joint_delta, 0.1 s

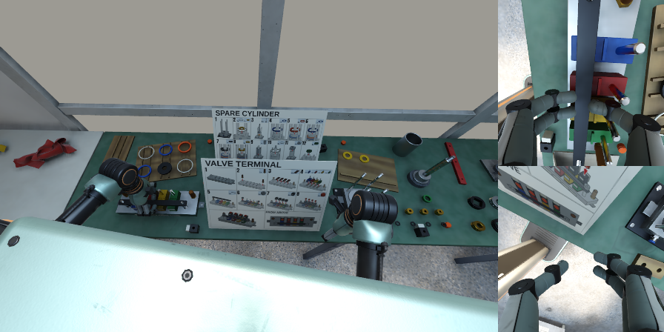R joints -18 -1 128 -1 -110 50, 308 -234 122, -1 0 -100, 64 -77 -1, 36, tips 0 -27 145, 12 27 147, -12 26 147. L joints -22 44 108 41 -83 -159, 314 410 64, -2 0 -100, 99 15 -2, 14, tips 0 18 129, 12 -13 131, -12 -13 131. Torso joints 893. Base. Camera 118 13 788, 50 8 -86, 17 -99 0

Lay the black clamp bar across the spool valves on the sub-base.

R500500500500500500499t500500501i500500500m500500500 L501493496493502496486t500477484i500520487m500520487 B500500500
